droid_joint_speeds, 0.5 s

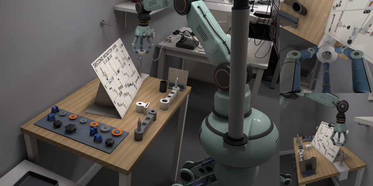R joints 29 35 66 5 70 -30, 519 -287 977, 0 0 -100, 100 0 0, 50, tips 0 -33 146, 29 16 146, -28 16 146. Torso joints 225. Base. Camera -131 1110 1529, 37 -80 -48, -90 -44 5

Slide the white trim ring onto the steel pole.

[0.03, 0.25, -0.32, 0.00, 0.08, -0.02, 0.76, 0.000, 0.000, 0.000, 0.000, 0.000, 0.000, 0.000, 0.000, 0.000, 0.000, 0.000, 0.000, 0.000]
